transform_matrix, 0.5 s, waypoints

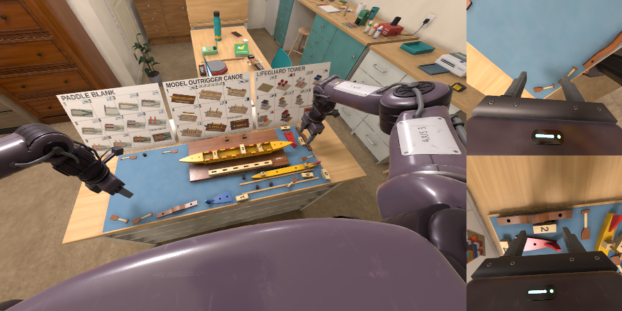R 559 -481 63, 0 0 -100, -100 1 0, 70. L 416 347 127, 0 0 -100, -72 -70 0, 68. Base. Camera 126 -15 684, 53 -11 -84, -20 -98 0
right matrix: -0.008 -1.000 -0.002 0.559 -1.000 0.008 0.000 -0.481 0.000 0.002 -1.000 0.063; gripper: 0.070
left matrix: 0.699 -0.716 0.004 0.416 -0.716 -0.699 -0.001 0.347 0.004 -0.002 -1.000 0.127; gripper: 0.068
base: 0.000 0.000 0.000

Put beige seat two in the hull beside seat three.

right matrix: -0.009 -1.000 0.002 0.559 -1.000 0.009 -0.003 -0.480 0.003 -0.002 -1.000 0.032
left matrix: 0.699 -0.715 0.005 0.415 -0.715 -0.699 -0.002 0.348 0.005 -0.002 -1.000 0.128
